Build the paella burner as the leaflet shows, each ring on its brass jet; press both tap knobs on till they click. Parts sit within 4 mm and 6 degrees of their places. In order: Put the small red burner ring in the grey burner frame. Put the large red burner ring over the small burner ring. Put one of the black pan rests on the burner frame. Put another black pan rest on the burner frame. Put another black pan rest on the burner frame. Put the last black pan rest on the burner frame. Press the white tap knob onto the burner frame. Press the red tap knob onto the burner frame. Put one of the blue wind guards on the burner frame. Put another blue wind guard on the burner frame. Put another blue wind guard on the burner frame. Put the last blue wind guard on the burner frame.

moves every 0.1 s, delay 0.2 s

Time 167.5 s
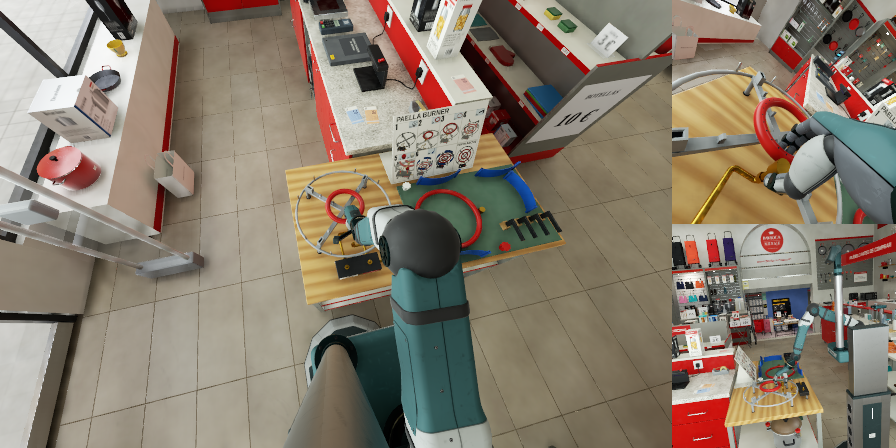C566 R512704340497600505488495599038t515521624i521573625m504576625e527573272 E577566

R497502499502500500500
R497504499
R499504499501500500500
R500503500
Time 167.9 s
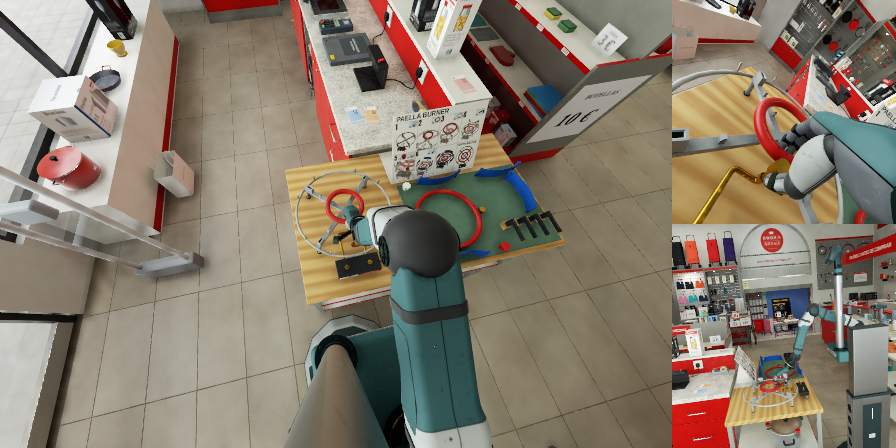C566 R512704340497600506488494599038t515521624i521573625m504576625e526573273 E577566

R500503500
R500504500
R500504500
R500503499
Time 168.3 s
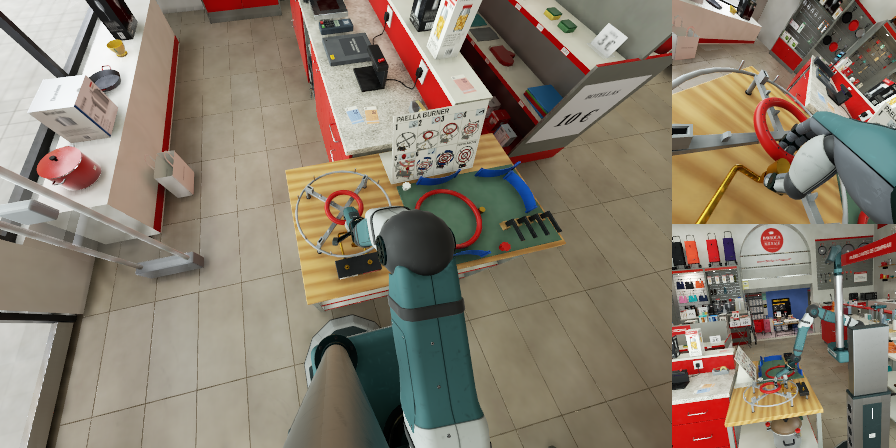C566 R511706340497600506488494599038t515521624i521573625m504576625e526575274 E577566

R500503499
R500503500t502535488m501485494
R500503500
R500502499
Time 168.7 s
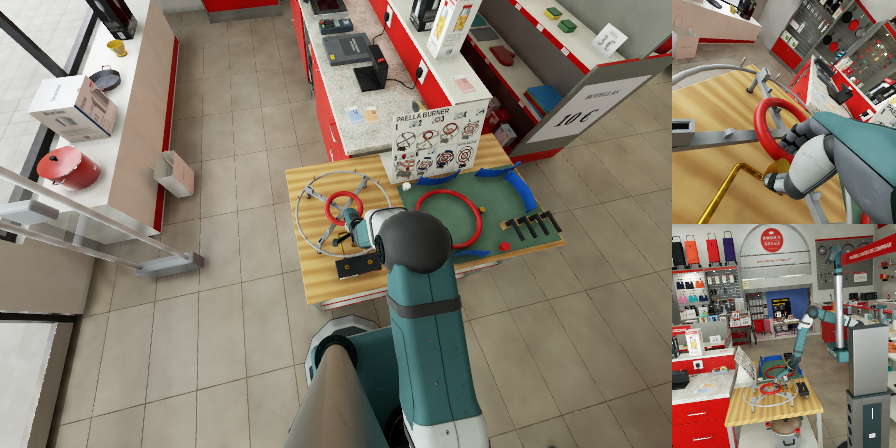C566 R511709340497600506488494599038t515521624i521573625m504576625e526577274 E577566

hold
hold
R499500500500500500500t502529492i499481495m500488497
Rt501511498i499493499m500495499
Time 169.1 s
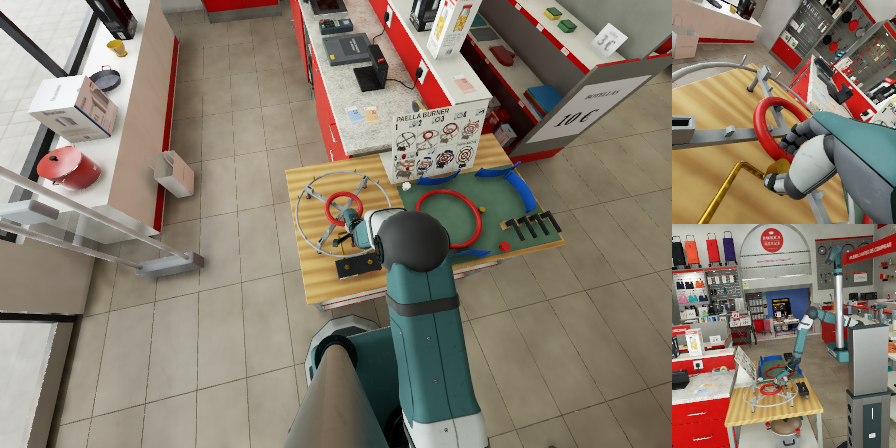C566 R511710340497600506488494599038t515521624i522573625m505576625e526578275 E577566

Rt500499500i500501500m500501500
Rt500497500i500503500m500503500
R500501499t500496500i501505500m500505500
Rt500494500i500506500m500506500
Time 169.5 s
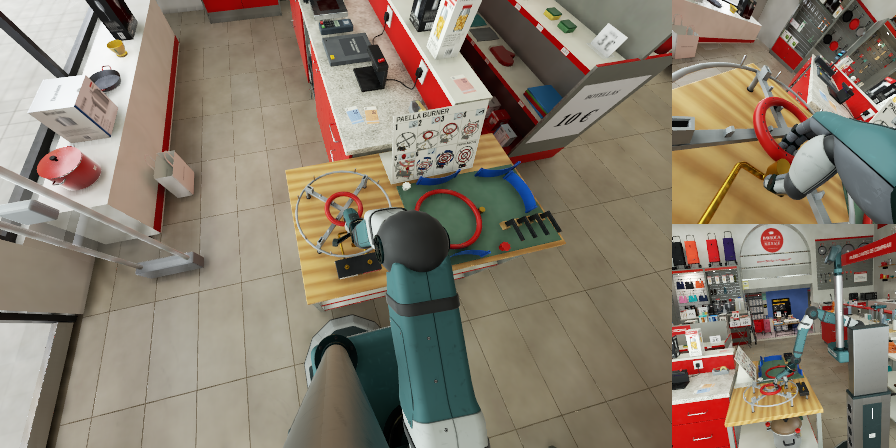C566 R511710340497600506488494599041t515519624i521574626m505576625e526578275 E577566

Ri500503500m499502500
Rt500498500m499498500
R500499500
R500494500t500501500
